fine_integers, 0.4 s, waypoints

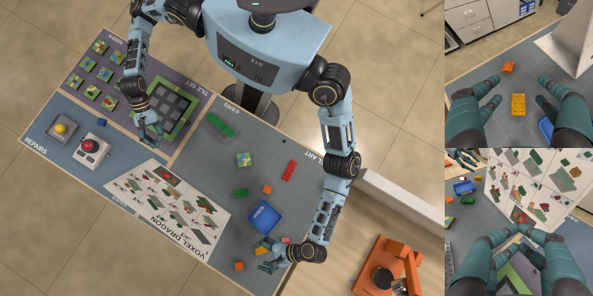R 453 -171 166, 55 59 -59, 73 -68 0, 0, tips 19 -7 130, 19 6 130, -19 6 130, -19 -7 130. L 604 391 88, 55 -47 -69, -64 -77 1, 58, tips 19 37 131, 19 -37 131, -19 -37 131, -19 37 131. Base. Camera 457 138 1115, -12 -9 -99, -53 85 -1
45334,-17129,16553,-23132,-10009,-11743,0,1859,-664,13033,1857,644,13045,-1857,619,13037,-1857,-693,13006,60412,39063,8846,25057,-8977,10617,5787,1865,3711,13074,1857,-3696,13131,-1857,-3698,13097,-1857,3684,13111,0,0,0

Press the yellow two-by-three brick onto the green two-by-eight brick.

45227,-17073,16644,-23124,-10007,-11752,37,1859,-537,12947,1857,246,12925,-1857,267,12905,-1857,-345,12915,60412,39063,5846,25176,-9108,10483,5807,1865,3732,13075,1857,-3729,13133,-1857,-3746,13130,-1857,3673,13117,-53,5,1
